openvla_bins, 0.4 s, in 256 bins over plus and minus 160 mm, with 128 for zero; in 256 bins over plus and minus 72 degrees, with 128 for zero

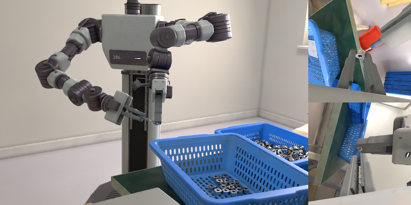R -34 52 1215, 80 29 -52, 40 -91 11, 7. L 12 71 1189, -3 97 -26, -2 26 97, 19. Camera 459, 2 -97 -23

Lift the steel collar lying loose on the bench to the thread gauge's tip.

128 128 128 193 151 87 0 128 128 128 128 128 128 0
